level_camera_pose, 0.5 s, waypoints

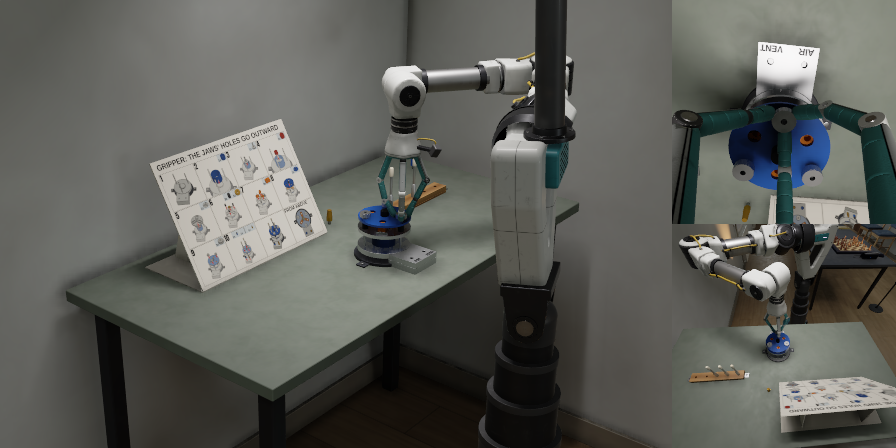R 155 927 2191, 0 100 0, -90 0 -44, 20, tips 0 -17 198, 14 8 198, -13 9 199. Base. Camera 1043, 0 40 92, 100 -1 0
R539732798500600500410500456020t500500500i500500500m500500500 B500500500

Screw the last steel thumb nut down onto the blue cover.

R539732798500600500466500406027t500496500i502502500m497502500
